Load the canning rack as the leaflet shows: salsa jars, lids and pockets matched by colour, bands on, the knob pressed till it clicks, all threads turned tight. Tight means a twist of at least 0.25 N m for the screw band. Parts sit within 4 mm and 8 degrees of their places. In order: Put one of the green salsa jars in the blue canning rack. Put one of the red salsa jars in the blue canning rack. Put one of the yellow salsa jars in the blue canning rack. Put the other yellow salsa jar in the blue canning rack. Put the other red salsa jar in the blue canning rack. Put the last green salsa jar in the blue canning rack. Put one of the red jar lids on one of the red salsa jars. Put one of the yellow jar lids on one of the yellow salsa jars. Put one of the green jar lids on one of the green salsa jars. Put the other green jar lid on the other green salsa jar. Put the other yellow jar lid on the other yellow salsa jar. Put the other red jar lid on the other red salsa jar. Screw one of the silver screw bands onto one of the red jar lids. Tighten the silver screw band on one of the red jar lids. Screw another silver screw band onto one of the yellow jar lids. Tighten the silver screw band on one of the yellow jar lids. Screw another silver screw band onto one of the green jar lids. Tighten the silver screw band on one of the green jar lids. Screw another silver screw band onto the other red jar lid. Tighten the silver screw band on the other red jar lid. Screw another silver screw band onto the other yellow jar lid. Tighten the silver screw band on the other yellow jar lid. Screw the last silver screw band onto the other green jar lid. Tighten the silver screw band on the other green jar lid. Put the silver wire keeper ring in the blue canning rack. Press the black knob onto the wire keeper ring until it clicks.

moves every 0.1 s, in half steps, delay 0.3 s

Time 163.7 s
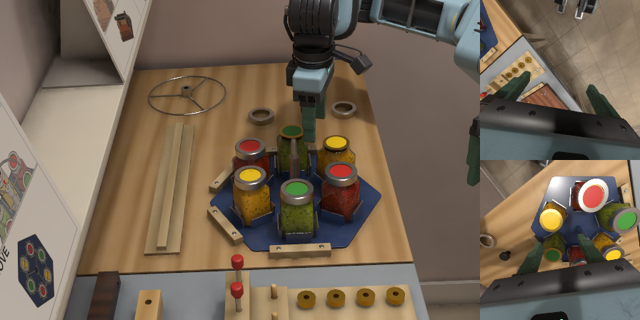C534 R519669517500600500478500402068e549637584 L573639419500600500567500426110e634599375

R471516567500414500500
R473516566500416500500e532510520
R473518566503416501500e534494524
R474520568503414501500e529486520
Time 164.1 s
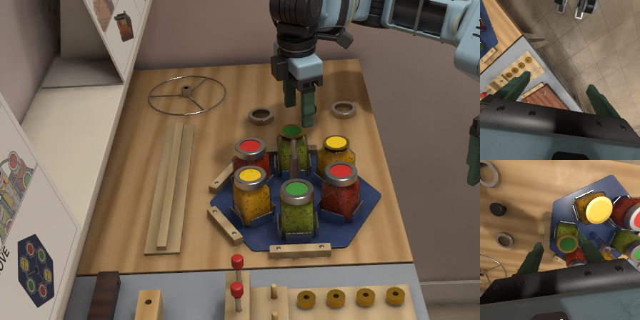C534 R513672532500600500542500409068e556644589 L573639419500600500567500426110e634599375

R473522566500414500500e529482520
R471524567500414500500
R471524567500414500500
R471526567500414500500
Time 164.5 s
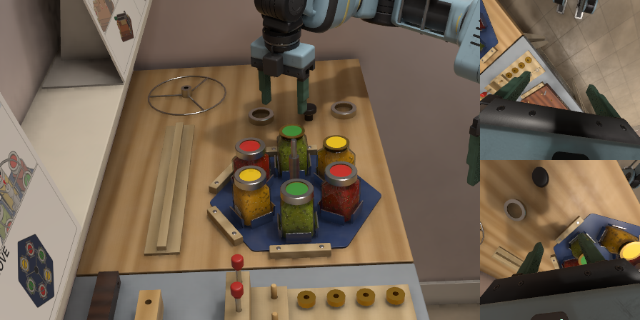C534 R508676547500600500588500452068e564644594 L573639419500600500567500426110e634599375

R473530566501416502500
R475534565501418502500e510500505
R479534553500432500500e508492505
R486530535501456502500e504496502
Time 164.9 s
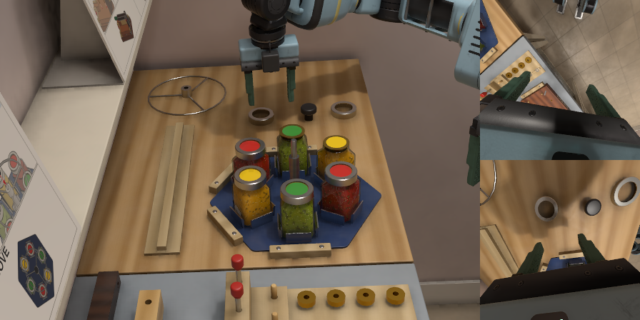C534 R501682562501600500599499515068e568644596 L573639419500600500567500426110e634599375

R493520516501478502500
hold
R498502501500498500500
hold
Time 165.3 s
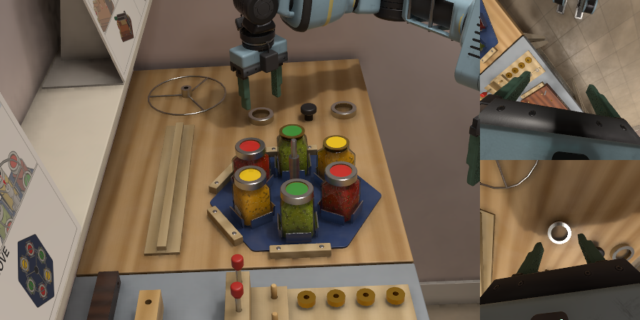C534 R497689574500600500580500560068e569643597 L573639419500600500567500426110e634599375

hold
R501512497
R501526497
R500534500
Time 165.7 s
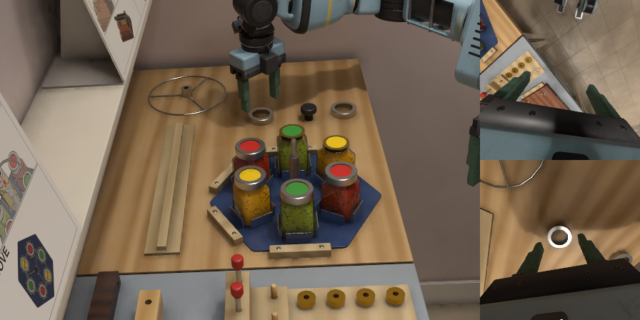C534 R497690575500600500577500563068e569643597 L573639419500600500567500426110e634599375

R500536500
R500526500
R500512500500500500476
R500504500
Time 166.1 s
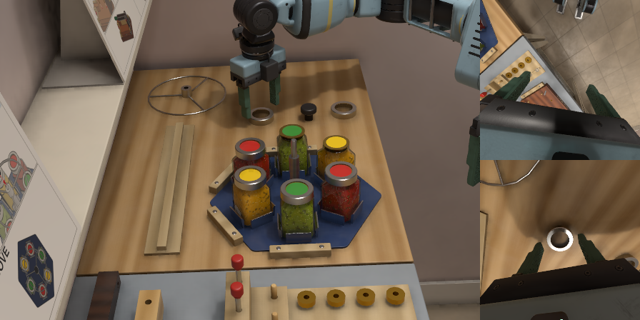C534 R497695574500600500577500563068e570644597 L573639419500600500567500426110e634599375

R500502500
hold
R500500500
R500492500
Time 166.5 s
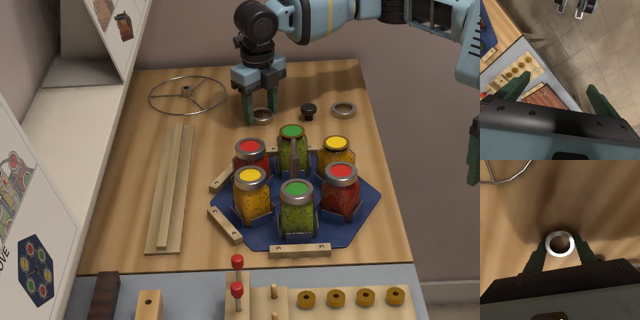C534 R497699574500600500577500563053e570644597 L573639419500600500567500426110e634599375

R500482500
R502476499500498500500
R505472492500494500500
R511456476500480500500
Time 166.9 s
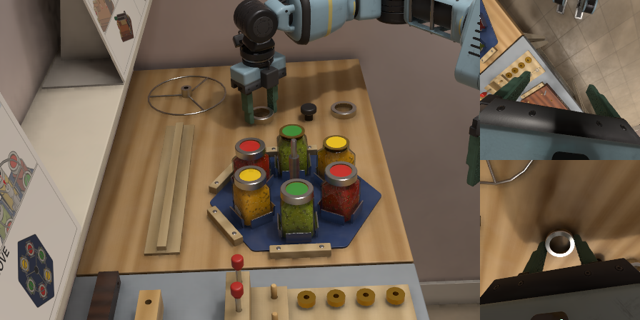C534 R497697574500600500577500563053e570644597 L573639419500600500567500426110e634599375

R523440457500462500500
R534438441500444500500
R540446428501432497500e494492499
R543456421501424497500e488490496
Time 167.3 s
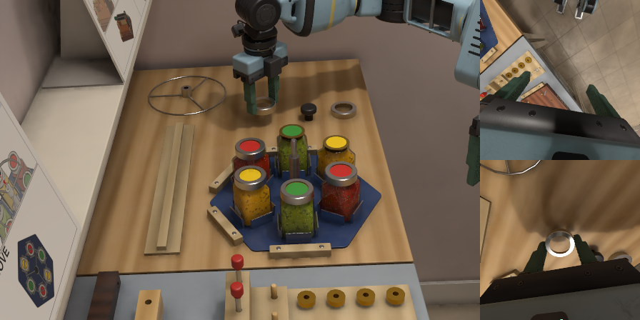C534 R499689571500600500570500572053e570644597 L573639419500600500567500426110e634599375

R545462418499422498500e484490493
R547468417499420498500e480490491
R549472416499420498500
R548476414499420498500
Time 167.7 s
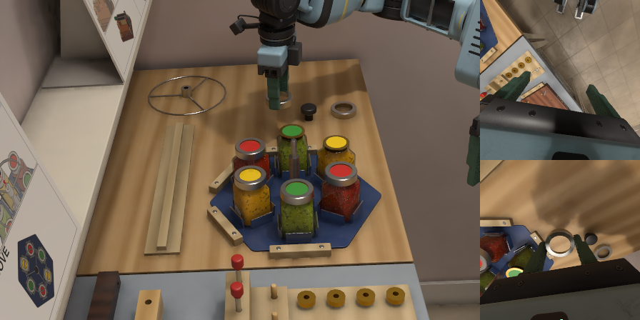C534 R507678555500600501524499597053e568643596 L573639419500600500567500426110e634598375

R546482415499420498500
R548488414499418498500
R546492415499420498500
R542500424499428498500
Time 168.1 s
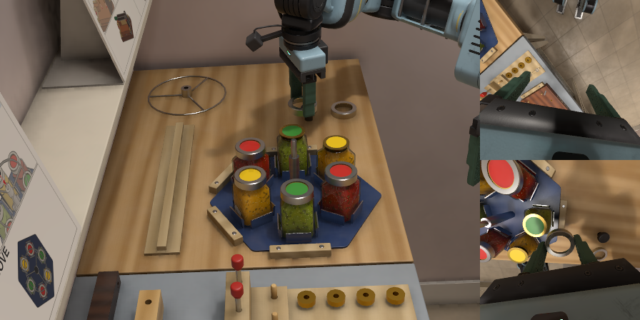C534 R518672536500600501463499593053e563641594 L573639419500600500567500426110e634599375

R536508437499440498500
R522512460498462501500
R510512482498484501500
R503508493499494498500
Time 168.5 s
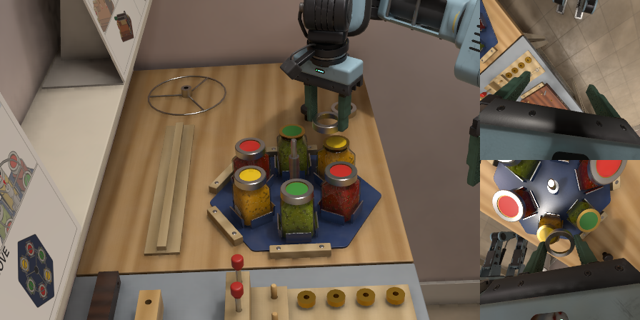C534 R527671518500600501418500557053e553638588 L573639419500600500567500426110e634599375

hold
hold
hold
R501514502
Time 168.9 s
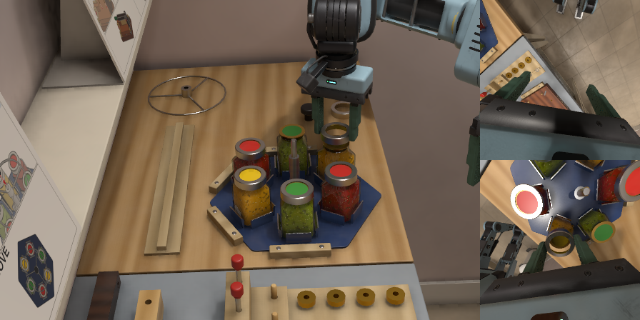C534 R529673514500600500411500545053e551636585 L573639419500600500567500426110e634599375

R501526502
R500524500
R500516500501508502500
R500508500501550502500
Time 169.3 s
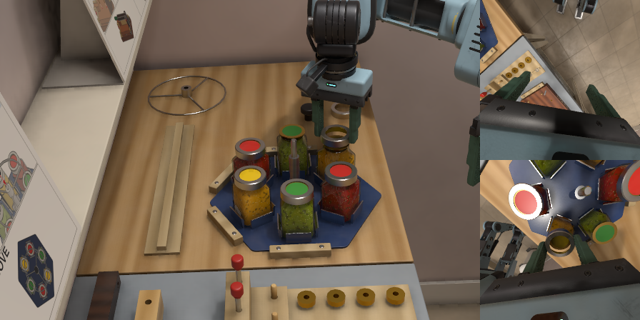C534 R530675514501600500411500545053e551636585 L573639419500600500567500426110e634599375

R500502500500594500500
R500502500498612501500e499496503
R500502500498616501500
R500502500500616500500
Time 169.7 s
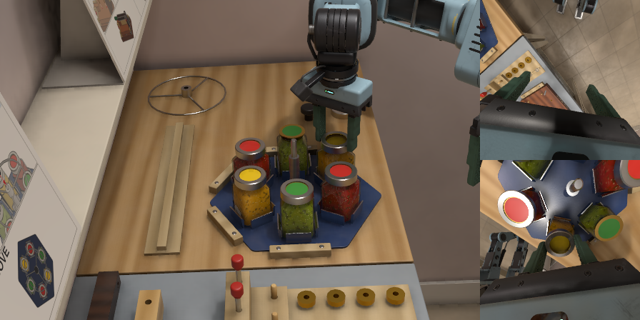C534 R530677514500600501426500567053e551637586 L573639419500600500567500426110e634599375

R500502500500616500500
R500502500500616500500
R500502500500614500500
R500502500500616500500e500496504
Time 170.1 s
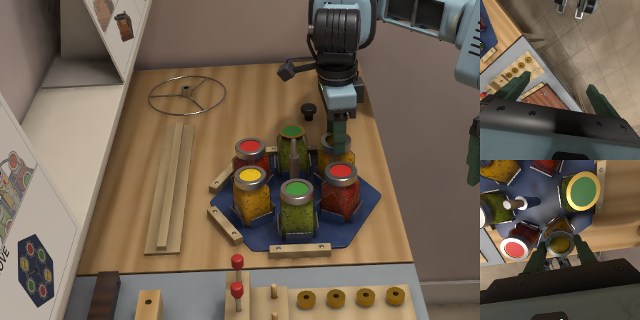C534 R529678514500600500505500600053e552637586 L573639419500600500567500426110e634599375

R500502500500616500500
R500502500501616502500
R500502500501616502500
R500502500500614500500
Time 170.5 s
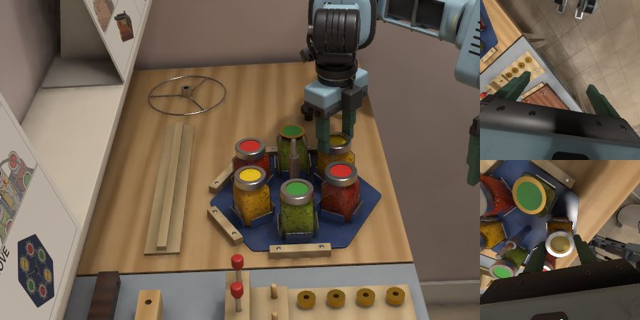C534 R529678514500600500581500559053e552637586 L573639419500600500567500426110e634599375

R500502500498616501500
R500502500499618503500e501496502
R500502500501618502500
R500504500500616500500
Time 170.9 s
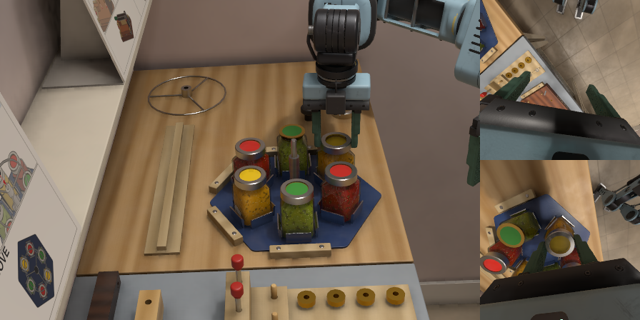C534 R530678514500600500597500476053e552637586 L573639419500600500567500426110e634599375

R500504500500614500500
R500504500500616500500
R500502500501616502500
R500502500501618502500e500494500 Le501500502
